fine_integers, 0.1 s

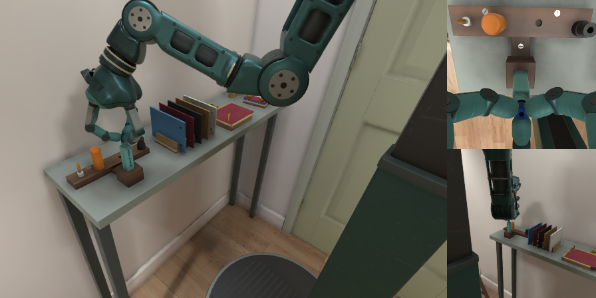R 364 288 113, -1 -2 -100, -35 -94 2, 8, tips 0 -12 135, 11 6 135, -10 6 135. Base. Camera -99 470 412, 56 -61 -55, -70 -71 8
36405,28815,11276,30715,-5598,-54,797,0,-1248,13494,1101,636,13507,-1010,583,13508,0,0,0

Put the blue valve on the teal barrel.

36401,28817,10815,30709,-5591,-53,0,0,-899,13285,479,252,13106,-406,181,13102,2,0,0
